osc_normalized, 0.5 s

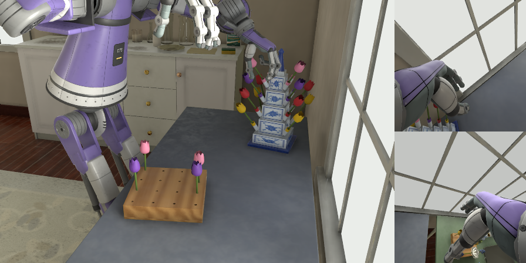R 538 -430 526, 0 0 -100, 97 -26 0, 96, tips 15 -12 123, 21 106 124, 4 106 125, -13 107 122. L 486 117 324, 6 -10 -99, -100 -5 -6, 37, tips 15 -21 124, 24 -73 126, 6 -73 126, -10 -40 66. Base. Camera 836 -944 622, -43 81 -40, 88 47 1

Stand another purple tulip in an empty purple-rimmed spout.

[0.000, 0.000, 0.000, 0.000, 0.000, 0.000, -1.00, 0.000, 0.000, 0.000, 0.000, 0.000, 0.000, 0.000, 0.000, 0.000, 0.000, 0.000, 0.000, -0.167, -0.642, -0.322, 0.058, -0.073, -0.126, 0.23, 0.000, 0.000, 0.000, 0.000, 0.000, 0.000, 0.000, 0.000, 0.000, 0.000, 0.000, 0.000, 0.000, 0.000, 0.000]
